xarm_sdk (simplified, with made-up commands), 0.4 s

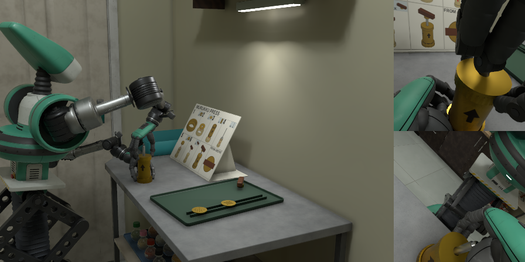R 408 -97 962, 0 -1 -100, -100 -3 0, 55, tips 17 9 124, 24 78 126, 7 79 125, -10 43 56, -22 41 51. L 414 -90 864, -16 -71 -68, -98 21 0, 39, tips 14 -9 124, 15 -82 125, 6 -45 63, -10 -43 56, -22 -42 51. Base. Camera -367 -1594 1424, 56 80 -21, 82 -57 0
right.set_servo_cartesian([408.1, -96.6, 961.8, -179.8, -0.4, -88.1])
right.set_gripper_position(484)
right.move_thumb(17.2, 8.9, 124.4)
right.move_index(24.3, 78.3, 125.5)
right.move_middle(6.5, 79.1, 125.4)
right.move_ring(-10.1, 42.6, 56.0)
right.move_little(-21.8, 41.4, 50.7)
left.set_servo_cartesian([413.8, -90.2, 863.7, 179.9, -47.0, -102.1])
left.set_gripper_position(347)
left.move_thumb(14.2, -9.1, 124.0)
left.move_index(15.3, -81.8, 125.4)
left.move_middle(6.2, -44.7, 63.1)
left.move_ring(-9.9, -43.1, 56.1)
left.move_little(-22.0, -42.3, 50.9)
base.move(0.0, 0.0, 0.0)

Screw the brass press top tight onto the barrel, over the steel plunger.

right.set_servo_cartesian([408.7, -94.6, 960.2, -180.1, 0.2, -136.9])
right.set_gripper_position(353)
right.move_thumb(16.5, 27.5, 122.6)
right.move_index(23.0, 69.5, 124.5)
right.move_middle(6.5, 70.9, 123.4)
right.move_ring(-10.2, 42.9, 55.9)
right.move_little(-21.3, 41.4, 50.7)
left.set_servo_cartesian([413.5, -90.6, 863.7, 180.0, -47.0, -102.1])
left.set_gripper_position(213)
left.move_thumb(15.6, -33.2, 120.9)
left.move_index(17.2, -58.2, 121.4)
left.move_middle(6.2, -44.8, 63.0)
left.move_ring(-10.0, -43.4, 56.0)
left.move_little(-21.6, -42.4, 50.8)
